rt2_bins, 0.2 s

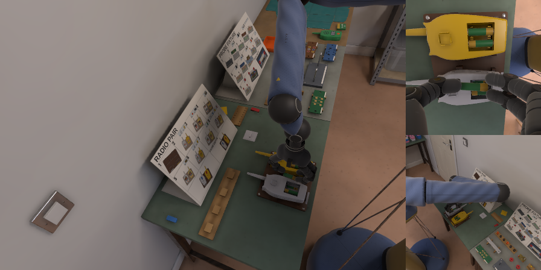R 462 -147 86, -3 1 -100, -96 28 4, 39, tips 0 -31 159, 15 28 159, -15 33 161. Base. Camera 541 371 979, 26 -57 -78, -96 -24 -15

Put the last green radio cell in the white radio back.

0 120 140 120 128 128 141 214 128 128 128 128 128 128 128 128 128 128 128 128
